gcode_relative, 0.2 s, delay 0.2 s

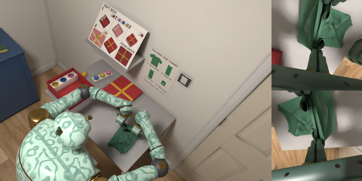R 526 -113 918, 0 0 -100, 98 19 0, 3. L 504 3 919, -1 0 -100, -98 -19 1, 3. Base. Camera -50 -381 2097, 54 34 -77, 68 -71 16

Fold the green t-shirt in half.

T1 G91 G1 X0.0 Y0.0 Z0.0 A0.0 B0.0 C0.0 S1.6
T2 G91 G1 X0.0 Y0.0 Z0.0 A0.0 B0.0 C0.0 S1.7
M100 (base) -2.0 -0.7 0.1
